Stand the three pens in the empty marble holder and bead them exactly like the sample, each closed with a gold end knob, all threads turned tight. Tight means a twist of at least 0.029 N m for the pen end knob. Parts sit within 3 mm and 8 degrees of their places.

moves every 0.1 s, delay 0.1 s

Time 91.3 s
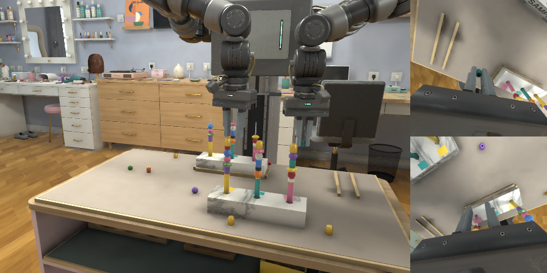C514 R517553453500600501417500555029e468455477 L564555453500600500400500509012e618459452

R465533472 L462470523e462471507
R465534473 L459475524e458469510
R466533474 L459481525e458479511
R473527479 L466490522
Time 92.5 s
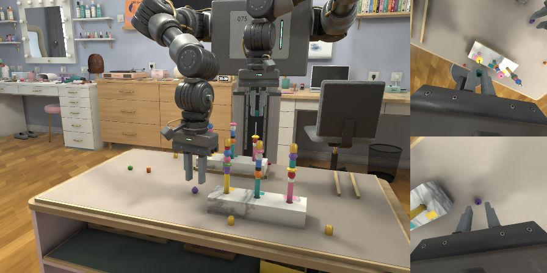C514 R492576435500600501417500555029e464472477 L537539470500600500400500509012e591446458

R500516498 L499508497
R499520498e504520500 L499511497
R499515499e501517501 L499510498
R500508500 L499510500
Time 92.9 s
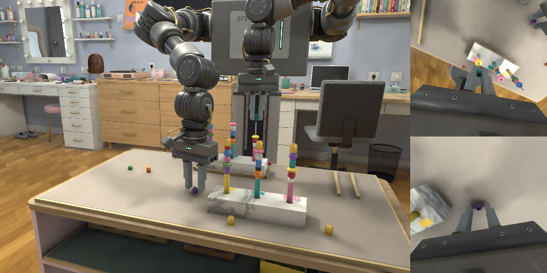C514 R492582434500600501417500555029e465477477 L536543469500600500400500509012e590448457

R500503501 L500511501
R501501501500500501484 L501513500
L501516500
R500501500500500500500 L500517500
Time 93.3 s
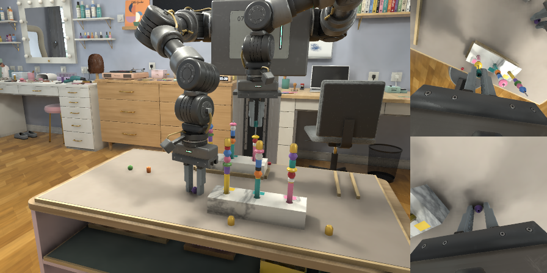C514 R492583434500600501417499555017e465479477 L536548469500600500400500509012e589451457

L500513500
L500509501
L500505500
L500502499500500500512
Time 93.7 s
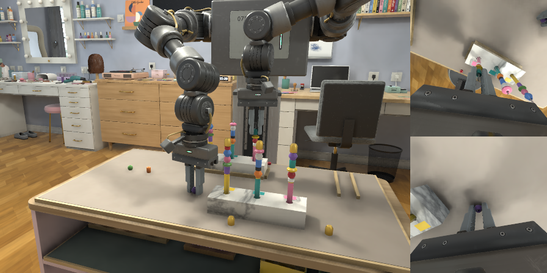C514 R492583434500600501417500555016e465479477 L536553469500600500400500509012e589456456

hold
hold
hold
hold
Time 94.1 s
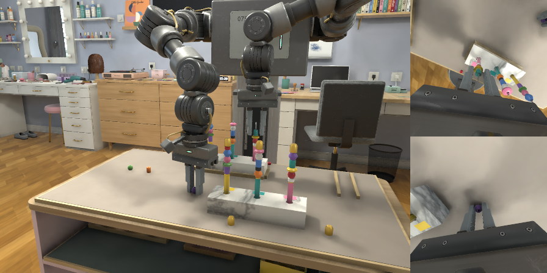C514 R492583434500600501417499555016e465479477 L536554469500600500400500509024e589456456

hold
hold
R502488501 L500492492
R505475504 L502484481
R513462510 L510479469
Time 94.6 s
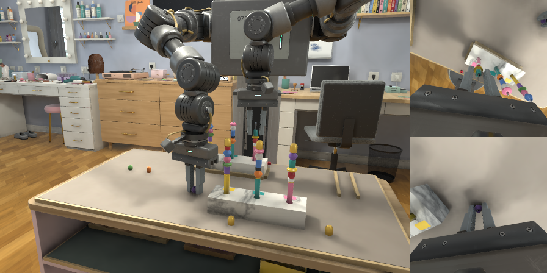C514 R492582434500600501417499555016e465478477 L536552467500600500400500509024e589456456

R523456518 L519477460
R530455523 L525479455e527482498
R533457527 L528482455e526483499
R534459529 L529483455
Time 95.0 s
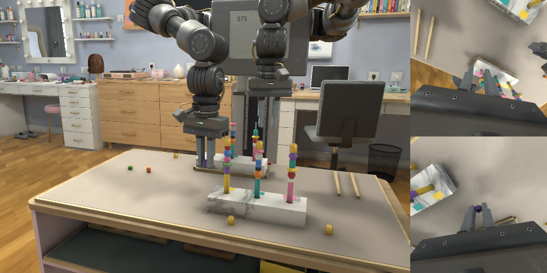C514 R501564441500600500417500555016e462466478 L543543451500600500400500509024e598448455

R535461529e513472500 L529485457
R537464530e516474500 L524488465
R539467532e519476500 L518491474
R542474534e527475500 L510495487
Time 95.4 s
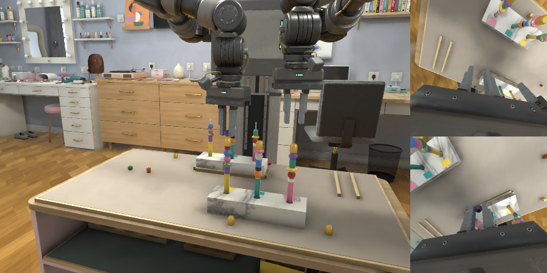C514 R516548453500600500417500555016e466454478 L555537434500600501400500509024e607444455

R542481535e533477500
R535490530e529488499 L500500500
R526497522e522496499
R514501511e511501499
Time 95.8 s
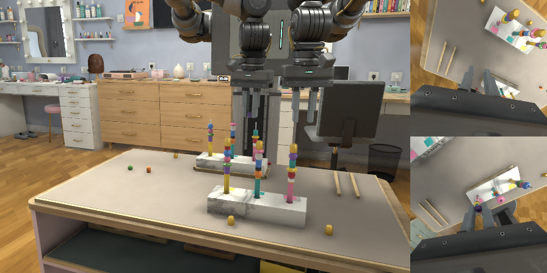C514 R533539467499600500417499555016e478445478 L557536430500600500400500509024e608443455

hold
hold
hold
R500505499
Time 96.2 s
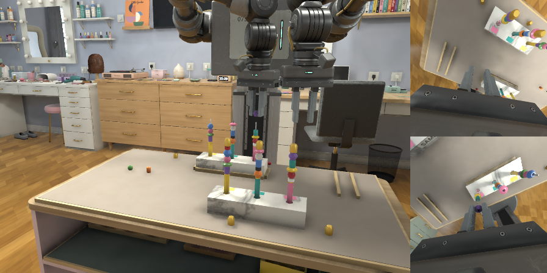C514 R536539469500600501417499555016e481446477 L557536430500600500400500509024e608443455

R500511498
R500512498
R500510499
R500513501
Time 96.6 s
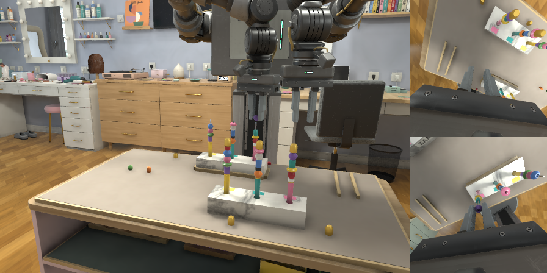C514 R536543469500600501417499555016e481448477 L557536430500600500400500509024e608443455

R500517501
R500513500
R500506500500500500513
hold
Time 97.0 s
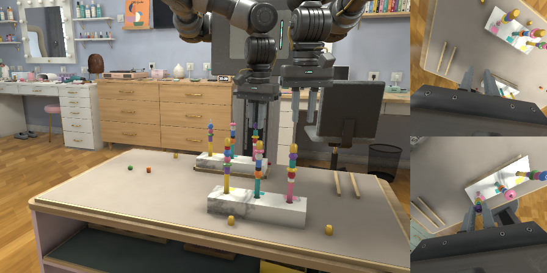C514 R536549469500600501417499555016e482453476 L557536430500600500400500509024e608443455

R500500501
hold
hold
hold
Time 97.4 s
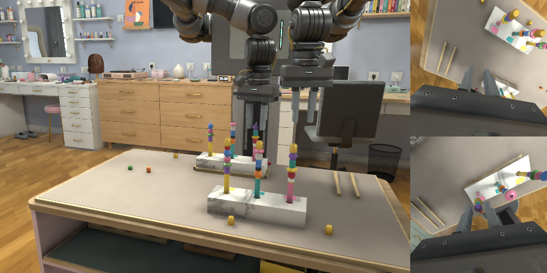C514 R536549469500600501417499555029e482453476 L557536430500600500400500509024e608443455

hold
hold
R502488503
R506479508500502500500
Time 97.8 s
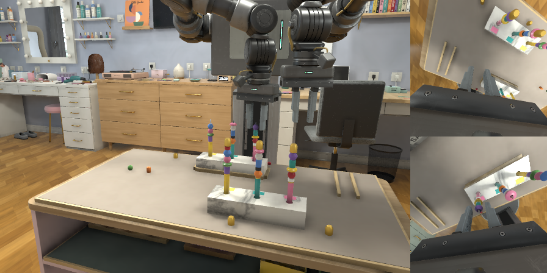C514 R536549469500600501417499555029e482453476 L557536430500600500400500509024e608443455

R518489523500510500500
R529508537500519500495e529509498
R531528539500525500500
R525542533500528501500
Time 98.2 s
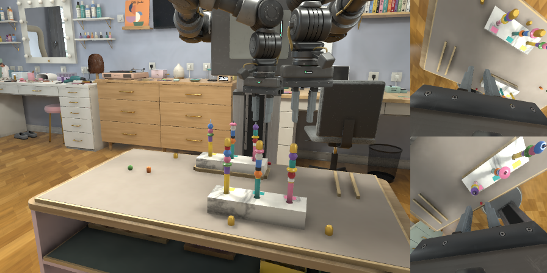C514 R543546478500600501426500567029e488452476 L557536430500600500400500509024e608443455

R517553523500524500500
R509556513500518500500
R503548506500510500500
R501535502
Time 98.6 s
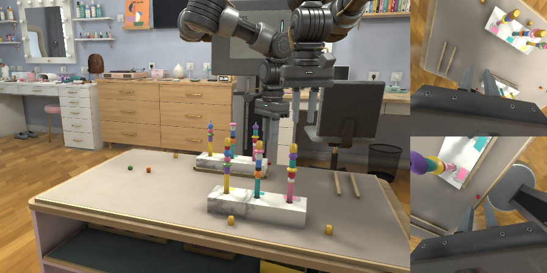C514 R551567488499600501452499588024e499471475 L557536430500600500400500509024e608443455

R500518500
hold
hold
hold
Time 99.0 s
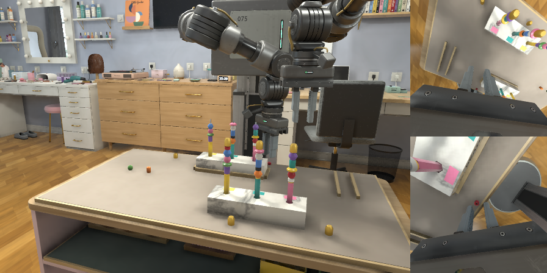C514 R552576489499600501455499589024e500479475 L557536430500600500400500509024e608443455

hold
R501509498
R501518496e504511502
R501517498e503511502
R500510500e501506501
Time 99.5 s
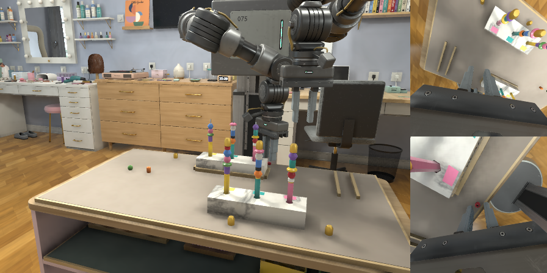C514 R552580488499600501455499589024e501481476 L557536430500600500400500509024e608443455

R500506500
R500502500500500499485
hold
R500500500500500500500
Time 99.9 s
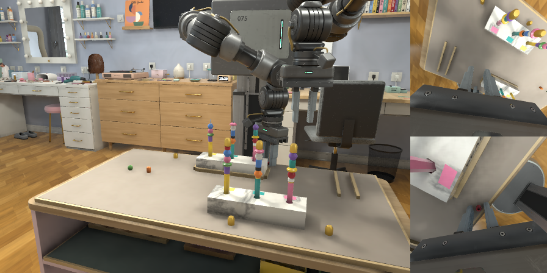C514 R552583488500600501455499589024e501483476 L557536430500600500400500509024e608443455

hold
hold
hold
hold
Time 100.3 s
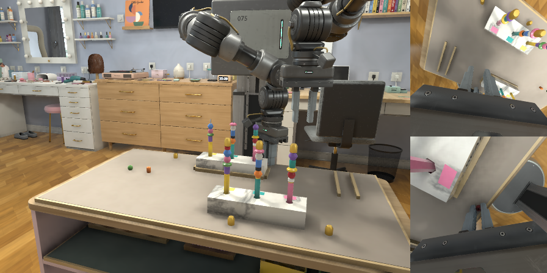C514 R552583488500600501455499589012e501483476 L557536430500600500400500509024e608443455

hold
R499489500
R496475499500499500500
R487462498500496500500
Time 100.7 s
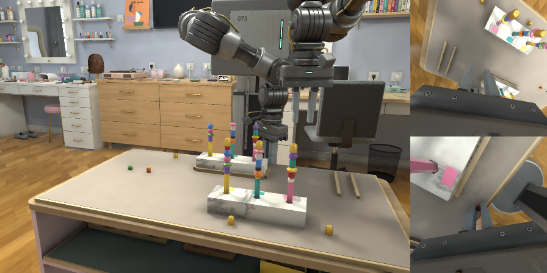C514 R552580488500600501455499589012e501482476 L557536430500600500400500509024e608443455

R477455497500493500500
R469453496500489500500
R466455495500487500500e463457500
R464456495500485500500e461456504
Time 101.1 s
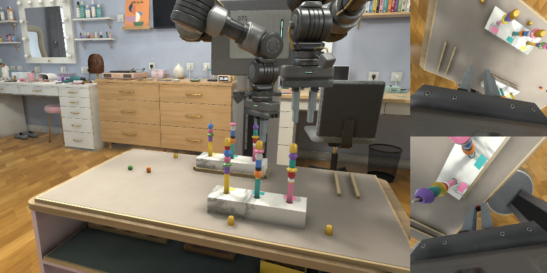C514 R541561486500600500444500583012e490467474 L557536430500600500400500509024e608443455

R463458495501485500500
R460461495501485501500
R457464494500485501500
R453474493500486500500
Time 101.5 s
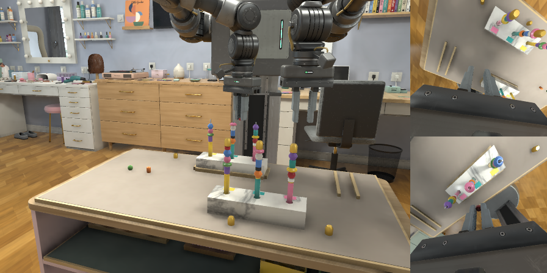C514 R525543484500600500427500568012e473450477 L557536430500600500400500509024e608443455

R451485493501489500500
R458497494501492500500
R469504496500495500500e473502511
R484505498e487500506
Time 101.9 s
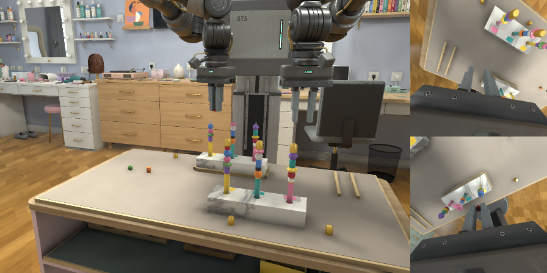C514 R506538481501600501417500556012e452444485 L557536430500600500400500509024e608443455

R496502499500499501500e497500501
Re501500499
hold
R500501500
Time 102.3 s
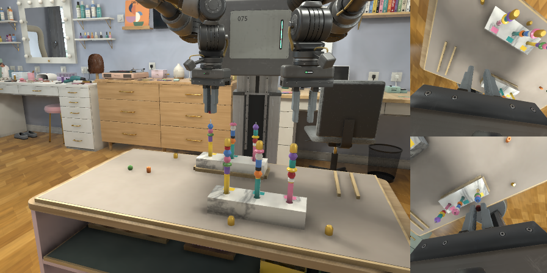C514 R503539481500600501416499555012e448444486 L557536430500600500400500509024e608443455

R500505499
R500510498
R501511498
R501509499
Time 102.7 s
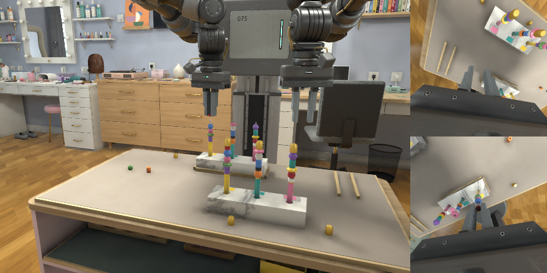C514 R503542480500600501417499555012e449446485 L557536430500600500400500509024e608443455

R500510500
R500511500
R500508500
R500504500500500500512
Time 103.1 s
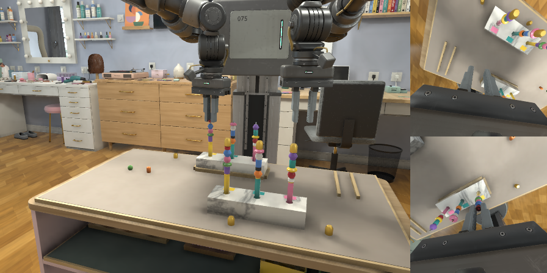C514 R503547480500600501416499555012e449450484 L557536430500600500400500509024e608443455

hold
hold
hold
hold
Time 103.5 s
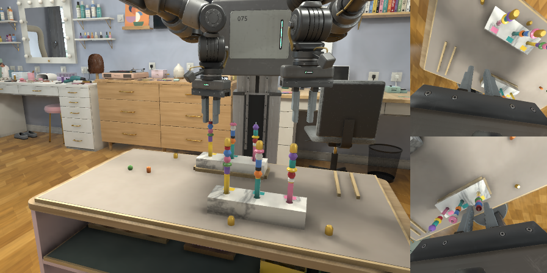C514 R503547480500600501416499555024e449451484 L557536430500600500400500509024e608443455

hold
hold
R501489500 L511499495500498500500
R504478500500499500500 L524498488500496500500
R519474499500495500500 L539496481500491500500
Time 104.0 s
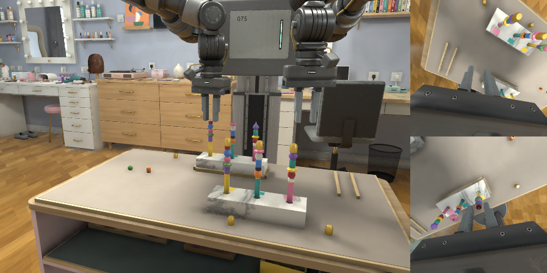C514 R503544480500600501416499555024e449450484 L560536428500600500400500507024e610443455

R536478497500490500500 L550496476500487500500
R546486496500485500500e543487489 L555496473500484500500
R550494496500482500500e549491489 L555496473500483500500
R552499496500480500500 L554495473499482500500
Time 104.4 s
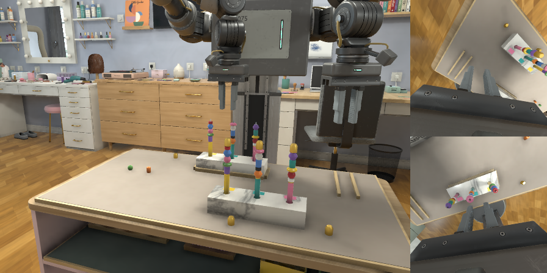C514 R519536479500600500408499540024e461442482 L581534418500600500401500487024e623443455

R552500496500480499500 L553495474499482500500
R552499496500480499500 L553495474500483500500
R549500496500483500500 L551496475500486499500
R540500497500488500500 L542497479500490499500e507500502
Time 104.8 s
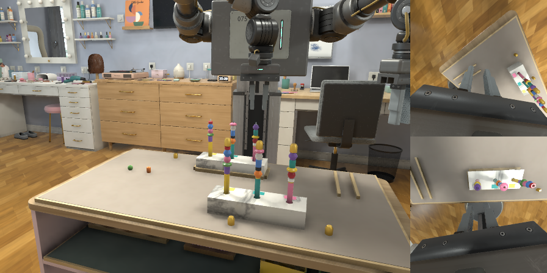C514 R541536477500600501401499511024e483442478 L604532407500600500407500462024e635445457

R529500498500493499500 L530497485500493500500
R515499499 L515497492
hold
R499500500500500500500
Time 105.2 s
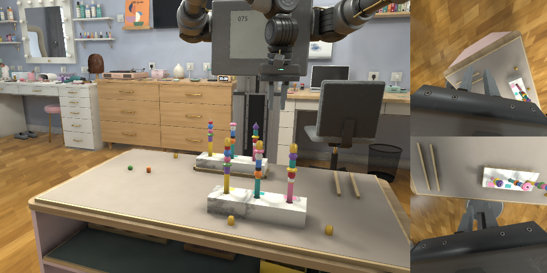C514 R552536476500600501400500502024e496442478 L615531401500600500411500455024e637445457

hold
hold
B500500499
B500500493
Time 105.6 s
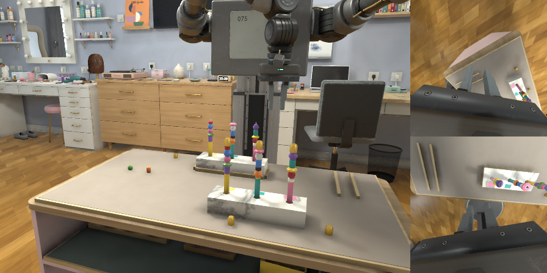C514 R552536476500600501400500502024e496442478 L615531401500600500411500455024e637445457

B500500480
L498500500 B500500466
R497500500 B500500453
L497499500 B500500443
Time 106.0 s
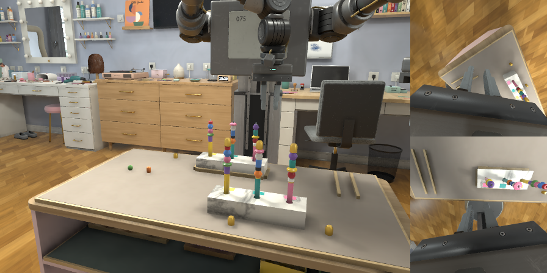C514 R545536476500600501400500509024e491442482 L602531397500600500408500461024e630445452

L498499500 B500500435
B500500429
L499500500 B500500426
B500500428
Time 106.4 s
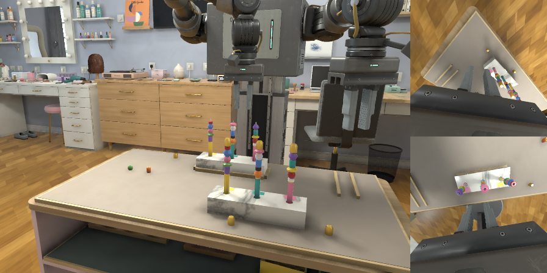C514 R525536481500600501404500529024e474442496 L564531391500600500402500481024e605445440

B500500432
B500500437
B500500446
B500500456
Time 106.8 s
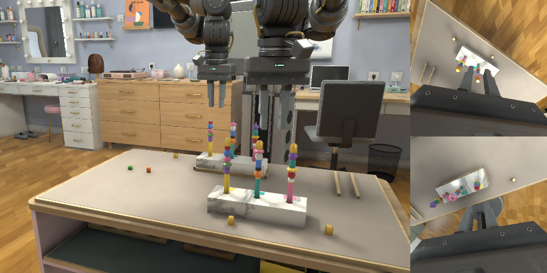C514 R506536489500600501412500548024e459442514 L527531393500600500400500501024e575445433

L502500500 B500500468
B500500483
R502500499 L503499499
hold
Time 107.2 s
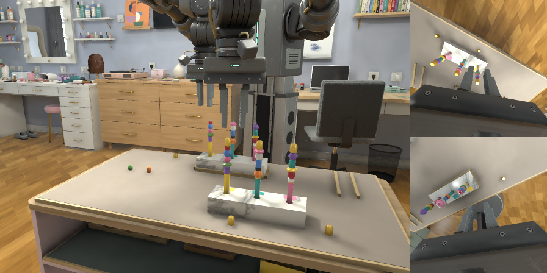C514 R499536493501600501417500555024e453442525 L512531396500600500400500509024e561445431

L502500500
hold
hold
hold
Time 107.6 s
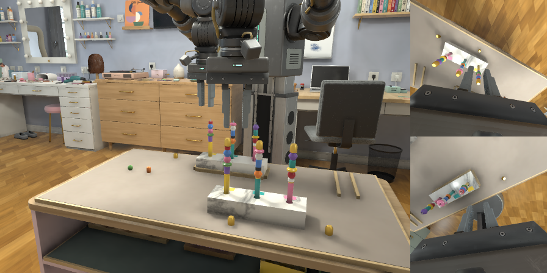C514 R500536492500600501416500555024e454443524 L513531396500600500400500509024e562445431

hold
hold
L499511500
L498523501500501500500
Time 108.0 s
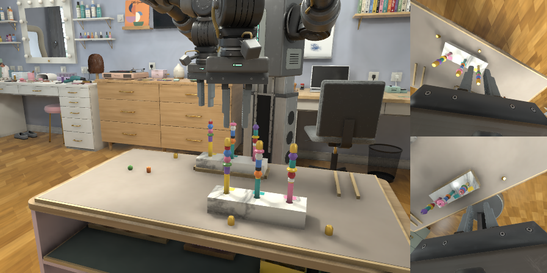C514 R500536492500600501416500555024e454443524 L513532396500600500400500509024e562445431

L497537501
L497547501
L497553501e494539496
L496552501
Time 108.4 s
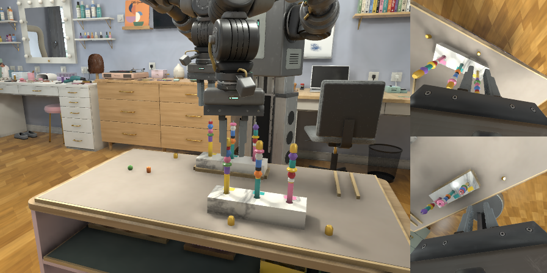C514 R500536492500600501416500555024e454443524 L512549396500600501400500510024e560455430

L496552501500501500500
L496549501
L497541501
L498529501
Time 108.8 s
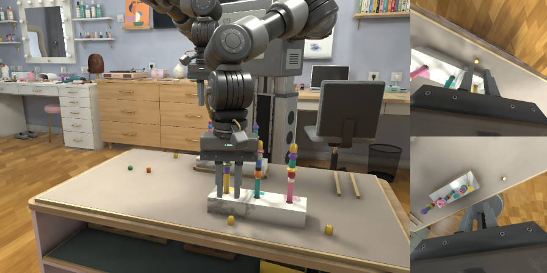C514 R500536492500600501416500555024e454443524 L511570396500600501401500511024e555471430

L499515501
hold
hold
L500499500
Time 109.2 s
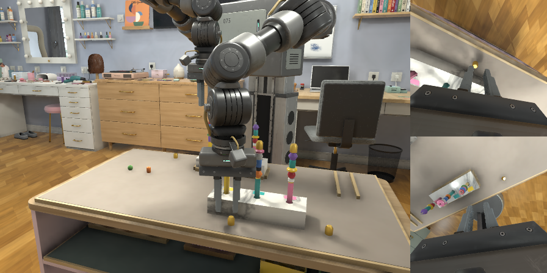C514 R500536492500600501416500555024e454443524 L510576397500600501401500511024e552477432

L501500500
L505502498
L508505496
L506510497
L502515499
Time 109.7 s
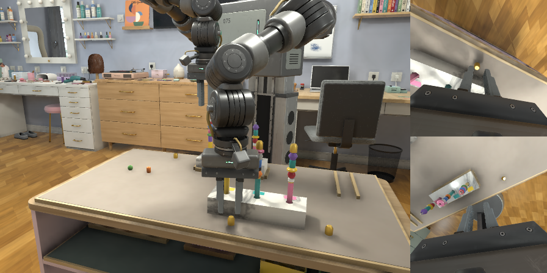C514 R500536493500600501416500555024e454443524 L512577396500600500401500511024e554478431

L500514500
L499510500e498512503
L500505500e500508502
L500503501500500500488
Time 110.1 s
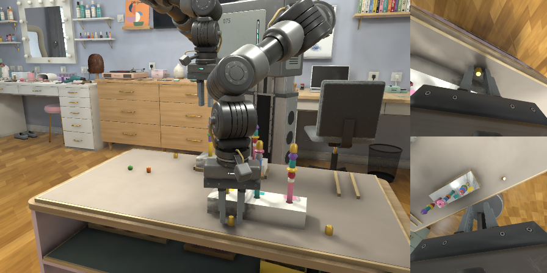C514 R500536492500600501416500555024e454443524 L512583395500600501401500511024e553483432

hold
hold
hold
hold
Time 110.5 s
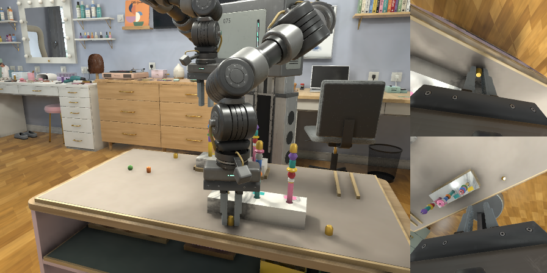C514 R500536493500600501416500555024e454443524 L512583395500600501401500511014e552484433

hold
R495504505500497500500 L501488500
R488509511501494499500 L501473500
R480515517501490499500 L500457499
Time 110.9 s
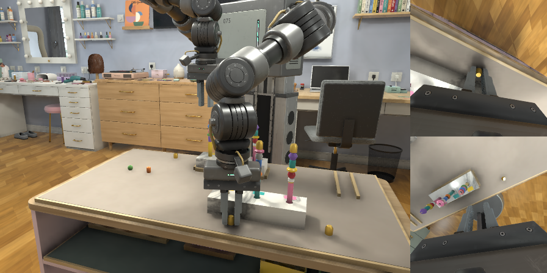C514 R499537493500600501416500554024e453443525 L512582395500600501401500511014e553483432

R475519522500485500500 L499447500
R473521524499481500500 L499440500
R474521524500479500500 L501440501500499500500
R473521523500477500500 L501441505500492500500
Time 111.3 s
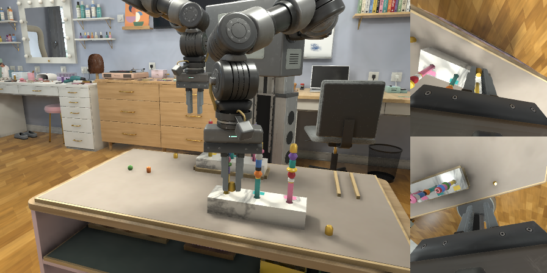C514 R489544502501600502406500535024e443447529 L512561395500600500401500511014e558468429

R474521523500476500500 L500444511501484500500e510463501
R473521523500475500500 L499449523501476500500e513459503
R473520523499476499500 L500459536500470499500e515460504
R473521524499476499500 L500473549500466499500e516470503
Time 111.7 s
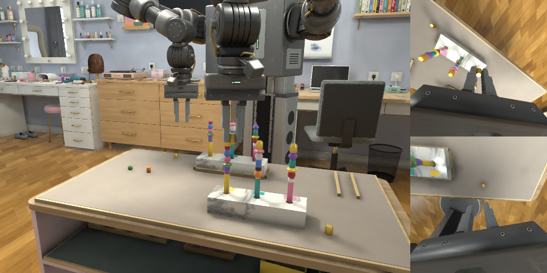C514 R478554511500600502400500500024e433452536 L512537400499600500401499489014e564451429

R473521524500478500500 L499487556501463500500e513480502
R473521523500480500500 L499497559501461500500e509490501
R474520521500482500500 L499501559501460500500e502490503
R479517518500487500500 L500504560501459500500e496494503
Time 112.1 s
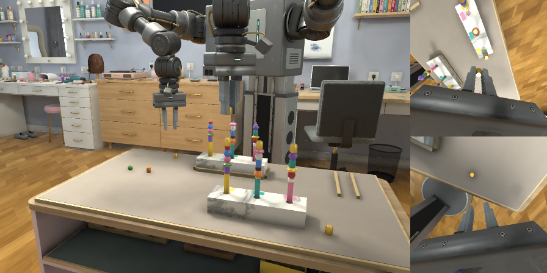C514 R466563522500600501405501468024e422458545 L512529422500600499420499440014e570441430

R485512514500492500500 L499503561501460500500
R492506507 L499503561501462500500
L499503560501464500500e479493509
L499504560501467500500e473489513
